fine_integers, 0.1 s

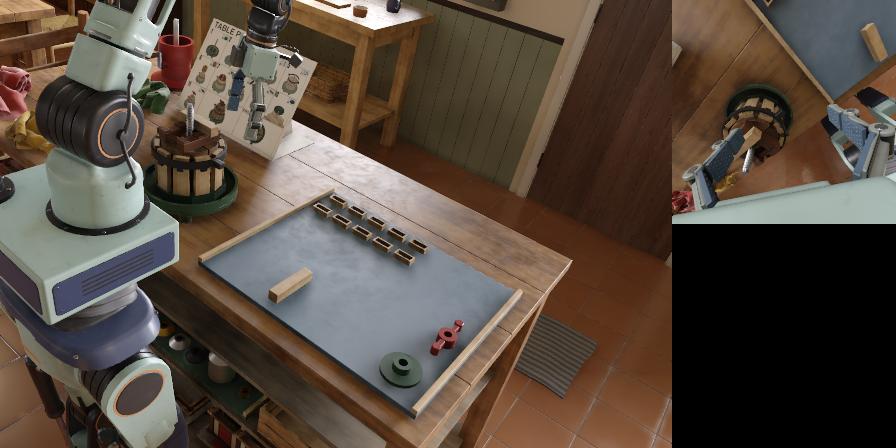R 463 146 251, -15 8 -99, -47 -88 0, 134. Base. Camera -375 -702 830, 69 45 -56, 63 -77 15
46287,14558,25051,-29992,7490,2579,13371,0,0,0

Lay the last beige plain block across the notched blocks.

45583,8559,23551,-28446,10653,3599,13373,8,1,0
